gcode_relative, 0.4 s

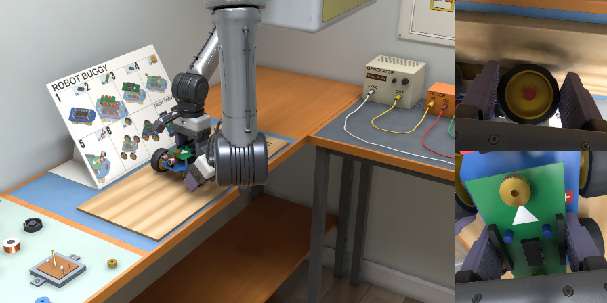R 340 -14 926, 0 0 -100, 99 -14 0, 63. L 266 51 887, 61 -9 -79, 15 99 0, 63. Base. Camera -602 1200 1672, 51 -74 -44, -83 -56 -1

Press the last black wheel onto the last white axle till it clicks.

T1 G91 G1 X-4.6 Y0.1 Z-1.0 A-0.2 B0.8 C1.1 S47.7
T2 G91 G1 X4.5 Y-1.0 Z0.0 A0.0 B0.0 C0.0 S50.6
